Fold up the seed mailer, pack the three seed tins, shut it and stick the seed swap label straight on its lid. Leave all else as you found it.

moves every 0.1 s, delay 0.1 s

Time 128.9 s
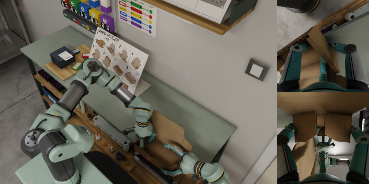C546 R534761398434543561425455451125t500421645i562539646m448530647e574722293 L503772424505600495426507567037t500526647i524487648m477488647e444677451

R497500498500502500500 L498451500m501500500e493466496
R497500498500503500500 L495465505502501502500e496474496
R496500497500504500500 L491482509503501503500
L488496513504502505500
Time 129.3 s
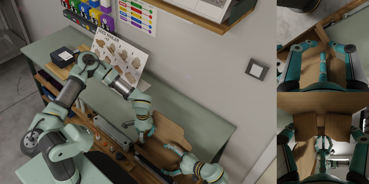C546 R533761398435544562424455452125t500421645i561539646m448530647e574722292 L503758425505600496427507567034t500525647i522488647m478488647e441667450

L489501514504501504500
L492506510503501503500
L495509505
L497513502
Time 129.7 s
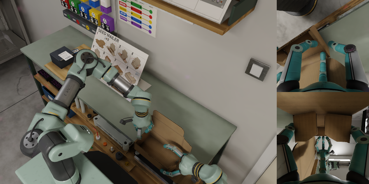C546 R533761398436544564423456454125t500421645i561539646m448530647e574721291 L500757429501600500427501569034t500525647i522488647m479488647e441665450

Rt500503501i497495501 L497516501m499500500
Rt500501500i499499500
Rt500499500i501501500 Lm499499501
Rt500498500i503501500m498501500 L497514502i499498502
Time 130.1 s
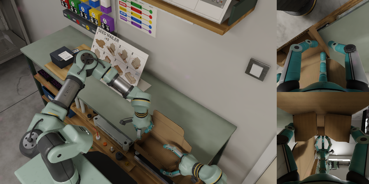C546 R533761397436543564423456454125t500420645i561540646m448530647e574722291 L500758429502600500428501569033t500525647i522489645m479489645e441666450

R500499501t500497500i504501500m496502500 Li499498503m499498502
Rt500497500i504502500m494503500
Rt500495499i510504499m482511499 Li499497503m499497502
Rt500490495i511504497m479512496 Li499496504m499496503
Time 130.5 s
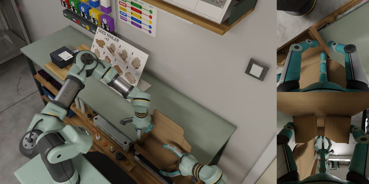C546 R533761397436544564423456454136t500416645i566542646m443533647e574722291 L500758429501600500428501569032t500525647i522490645m479490645e441666450

Rt500495498i508502498 Li499495504m499495503
Rt500499500i504500499
Rt500503502 Li499494504m499494503
hold
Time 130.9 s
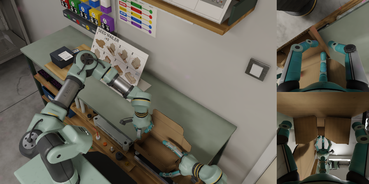C546 R533761397436543564423455454142t500409642i576545643m425543644e574722291 L500758429501600500428501569032t500525647i522490646m479490646e441666450

Li499493504m498494503
Lm498494503
L497512501m498493503
L497501502i499493504
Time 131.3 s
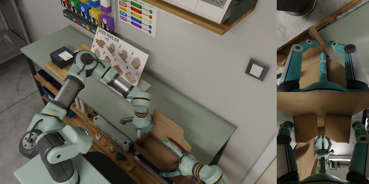C546 R533761397436543564423456454142t500412643i576545643m424544644e574722291 L500758429501600500428501569033t500525647i522489646m479489646e441666450

R501499500 L498491500501502501500i499493503
R506496494500499500500 L505490494501508501500
R511493488500498500500 L513491485501515500500i500496501m499498500
R515490482500497500500 L518493478501521500500i501503498m501503498
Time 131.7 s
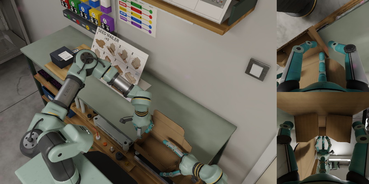C546 R534761397436544563423455454142t500412643i576545643m424544644e575721290 L501756429500600500430500572038t500525647i521482649m477483649e442664449

R516491479500497500500t500506503i494496503m504498503 L520496476500523499500i501505498m501505498
R516493478499498498500t500513503i488493503m510494503 L520497477500523499500i501504498
R515495477497499497500t500512503m511494503 L520499478500523500500
R515496476496500496500i490494501m510495501 L520499478500524500500i500501499
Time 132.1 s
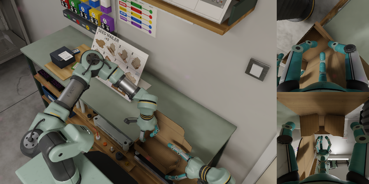C546 R539759391435544562425455452142t500418646i571541646m428541646e575719286 L506755422500600500447500585034t500525647i521487647m478487647e448664447

R514497475495500496500t500502500i490494500m510494500 L519502480500522500500
R514497475496500495500t500502500i490494500m510494500 L515515487500516500500
R512497475495501496500t500508500i490494500m509494500 L510530495e518521495
R506498478493506500500t500510500i490494500m510494500 L506542502e515530498
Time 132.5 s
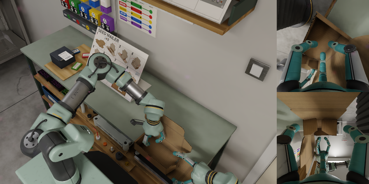C546 R545758382437550559422457454119t500426647i556532647m444532647e576713278 L513757416500600500471500596034t500525647i521488646m478487647e457666442

R499498481490511505500t500510500i490494500m510494500 L503544505499500500500e513533499
R493498484488516509500t500508500i490494500m510495500 L502533505497500502500
R491497485487518510500t500508500i490494500m510494500 L501520503494500505500
R490497485487519511500t500509500i490494500m510494500 L501510502492500507500
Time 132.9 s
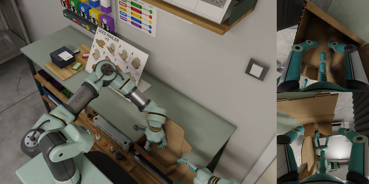C546 R545758376442554561420449468093t500439647i544525647m455526647e575710271 L515770417498600498472501596034t500525647i521488646m478487647e461675442

R491497484487519511500t500509500i491495500m510494500 L500506501491500508500
R491498484487519511500t500510500i496497500m504498500 L500505501491500508500
R491499485487519510500t500509500i497498500m504498500 L500506501491500508500
R491500486487519510500t500511500i498499500
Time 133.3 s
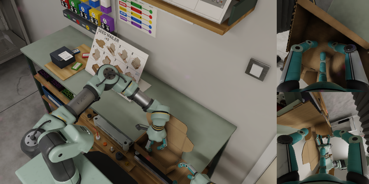C546 R543757371448556565423436493071t500451647i535520647m464520647e574707265 L515772417490599490471507596033t500525647i521488646m478488647e463679441

R492502486487519510500t500503499i494497499m506497499
R493505487487519511500t500514497i481489494m520489494
R494508489487519511500t500503499i497498499m503498499
R495510491487519511500t500513498i490494497m510494497
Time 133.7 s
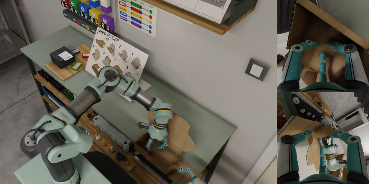C546 R541758367455559567430430515053t500460646i527516645m472516645e574704261 L516771418487598486471509595033t500525646i521488646m479488646e463680441

R497512494487519511500t500498501i510506503m490506503
R498514496487519511500m491505502 Lt500501501
R499515498487519511500
R499515500487519510500
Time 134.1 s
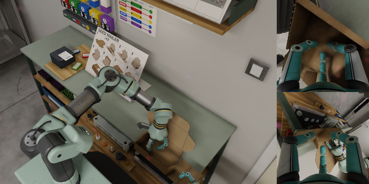C546 R540762365461564567445426539052t500464646i529517646m471517646e573704260 L516771418487598486471509595033t500524646i521488646m479488646e463680441

R500515501487518510500
R500515501490515508500e502505509 Lm499500501
R500515501492511506500 Lm498500501
R501515501 Lt500502501
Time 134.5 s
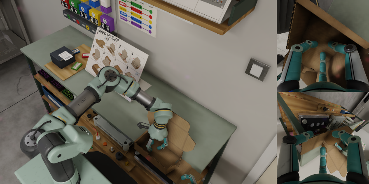C546 R540768365466569565463427558059t500462646i532519647m467519646e573706261 L516771418487598486471509595033t500524646i521488646m479488646e463680441

R502514502498503501500
R505509506
R509504510 Lm498499501
R512500514 Lt500502502
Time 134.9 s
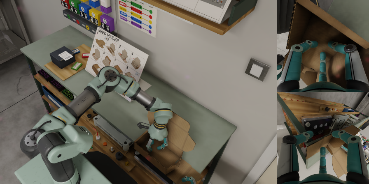C546 R541773366468570564468429562059t500462646i532519647m467519646e574708264 L516771417487598486471509595033t500525646i521488646m479488646e463680441

R513498515
R513497516
R512497514
R509498510 Lm497500501
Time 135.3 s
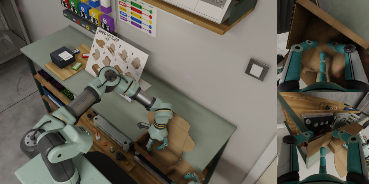C546 R546772370468570564468429562059t500462646i532519647m467519646e575708268 L516771418487598487471509595033t500524647i521488646m479487646e463679441

hold
Lt500503501
hold
Lt500504501
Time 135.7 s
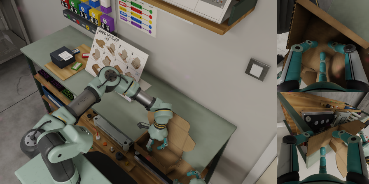C546 R548772372468570564468429562059t500462646i532519647m467519646e575708269 L516771418487598487471509595033t500525646i521488646m479488646e463679441

hold
R499490501
R499477503 Lt500503502
R499465506500498500500
R497461509501495501500e505484506 Lm496499501
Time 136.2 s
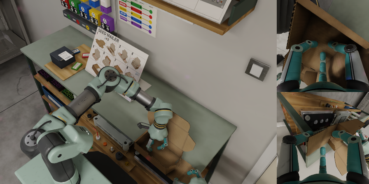C546 R548767373468570564468428562059t500462646i532519647m467519646e576706269 L516771417487598486471509595033t500525646i521488646m479488646e463680441

R496462512504491503500
R496463516509488506500 Lt500504502
R497470515510488506500 Lm496499502
R498480511508492505500t500502500
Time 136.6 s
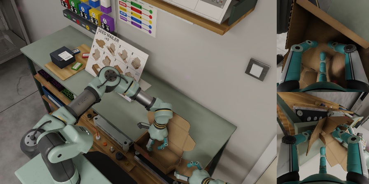C546 R547756377458564564465423554062t500459647i532519647m467519646e577704271 L516771418487598486471509595033t500524646i521488646m478488646e463680441

Rt500504500
Rt500505500
Rt500506499
R498498501t500506499 L496507499
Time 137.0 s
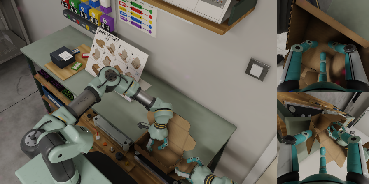C546 R547754378455561565465421550062t500459647i532519647m467519646e577704271 L516771418488598486471510595033t500525647i521488646m478488647e463680441

Rt500507499 Lm497498501
hold
Rt500506499 Lt500505502
Lm498497502
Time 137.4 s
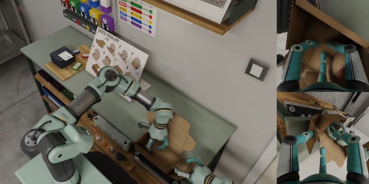C546 R547754378455561565465421550060t500461647i532519647m467519646e577704271 L516771418487598486471510595033t500524646i521488646m478488646e463680441

hold
R500501501499499499500t500504499i499499500m501499500
R502507503497496497500t500508498i492495498m508496498
R504514505495493496500t500507498
R506518507493491495500t500507499m506496499
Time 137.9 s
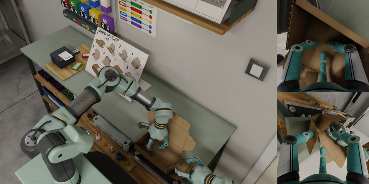C546 R547754378454562564464421550056t500463647i531518646m469518646e577704272 L516771418488598486471510595033t500525647i521488646m478488647e463680441

R505521510492490494500t500505499i496498499m504497499
R502523514492489493500t500505500i497498500m503498500 Lm498496501
R497523517492489492500t500499501i504502502m497502502
R493518517494491494500
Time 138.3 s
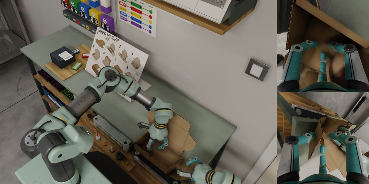C546 R549761380452569554454428552041t500470645i524514645m476514645e578705280 L516771418488598486471510595033t500525647i521488646m478488647e463680441

R491513515495493495500t500497501 Lt500506502
R491509513497495497500
R490507511497496497500
R491504511497497496500 Lm499496502
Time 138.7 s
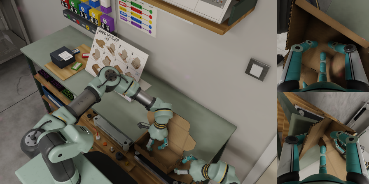C546 R547766385452575546446434551050t500465647i528516647m472516647e579706290 L516771418488598486471509595033t500524646i521488646m478488646e463679441

R491502510496498495500t500503499i497499499m503498499
R492498508494499493500t500509498i490495497m510495497
R493495505493500492500t500515495i483490493m517490493
R494490504494500493500t500521492i477487488m523487488
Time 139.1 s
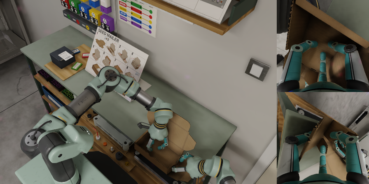C546 R545768388454579541441438552043t500468646i525514646m476514646e579705296 L516771418488598486471510595033t500525646i521488646m478488647e463680441

R495487503t500515494i485491492m515491492 Lt500506502
R495484503502500502500t500494503i513508506m486508506
R497481502507500507500t500482506i522513510m477514510
R500479500510500511500t500481505 Lm499495501
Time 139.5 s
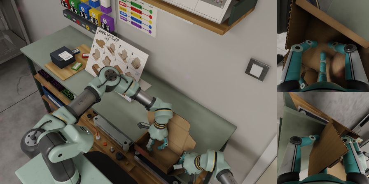C546 R543765389458583537438444555012t500480643i510505639m491505639e580701300 L516771418488598486471510595033t500525646i521488646m478488647e463679441

R503477498510500511500t500488501m489507503
R505476497510500511500t500488500i500500501m499500500
R504476497510500511500t500481499i487493496m513492496
R502477498511500513500t500496499i477487490m524486490
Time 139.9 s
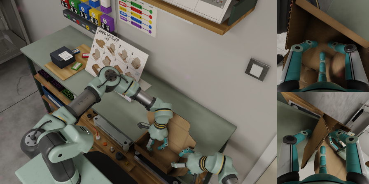C546 R544757389448572547446430547057t500453648i527515647m472516646e579704292 L516771418488598486471510595033t500525646i521488646m479486647e463680441

R502478499512500514500t500510498i474485485m526485486 Lm498497502
R501478500513500515500i483490490m517490490
R501479501514500515500t500502500i515509509m485509509
R498482502513500514500t500510499i527517510m474518510 Lt500506503m497497502
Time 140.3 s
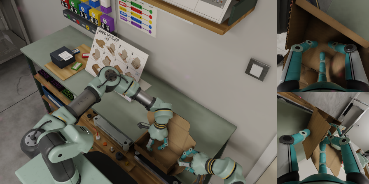C546 R545751389440559554456419539022t500455647i506502636m494501637e579707287 L516771418488598486471510595033t500525646i521488646m479487647e463680441

R496486503512500513500t500511499m475516508
R494489504511500512500t500513499i515509502
R493492506512500513500 Lm497498501
R490495508514500515500t500504499
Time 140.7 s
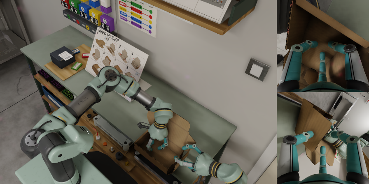C546 R544745389432540561470408526056t500465647i531518647m468518647e576714284 L516771418488598486471510595033t500525647i521488646m479487647e463679441

R489498509513500515500t500502499 Lt500506502
R492500507510500511500t500500499
Rt500498500 Lm496499501
hold
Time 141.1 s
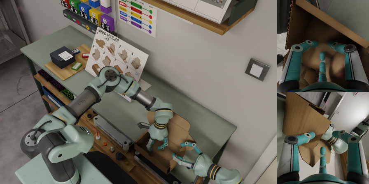C546 R541744392427521565484402514056t500467645i533519647m467519647e574723285 L516771418487598486471509595033t500525647i521488646m479487647e463679441

Rt500497501
Rt500496501
Rt500496501
Rt500496501 Lm496500501
